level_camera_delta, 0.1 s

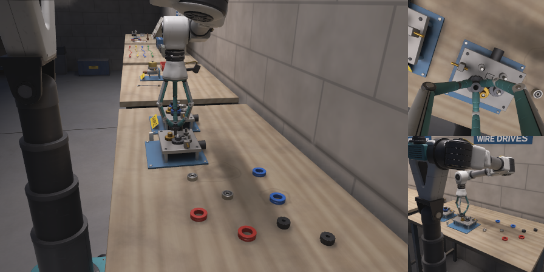R -85 365 993, 0 100 0, 9 0 -100, 16, tips 0 -15 198, 12 8 199, -13 7 199. Base. Camera 1281, 1 38 92, 100 -2 0

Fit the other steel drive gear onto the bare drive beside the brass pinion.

R500507500500500500485t500509497i486493495m513493495 B500500500
